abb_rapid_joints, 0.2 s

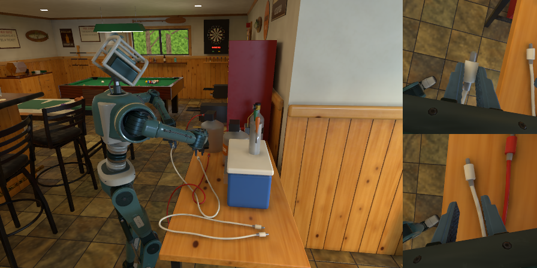R joints 66 8 -91 65 78 -50 -15, 527 74 874, 14 43 -89, 95 -32 0, 33. L joints 88 30 -117 120 61 -89 151, 380 166 933, 25 35 -90, 82 -58 0, 18. Torso joints 486. Base. Camera -208 -1269 1605, 46 81 -36, 87 -49 -1
T_ROB_R: MoveAbsJ [66.5,8.5,-91.2,65.3,77.6,-50.4,-15.4], vmax, fine, tool0;
T_ROB_R: g_MoveTo 33.0;
T_ROB_L: MoveAbsJ [88.0,30.0,-116.7,120.0,60.7,-89.3,151.2], vmax, fine, tool0;
T_ROB_L: g_MoveTo 17.5;
Set_torso [485.9];
Set_base [0.0,0.0,0.0];

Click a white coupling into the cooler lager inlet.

T_ROB_R: MoveAbsJ [65.1,4.7,-91.0,59.3,77.7,-49.3,-17.1], vmax, fine, tool0;
T_ROB_L: MoveAbsJ [88.0,30.1,-116.7,120.1,60.7,-89.1,151.1], vmax, fine, tool0;
T_ROB_L: g_MoveTo 0.4;
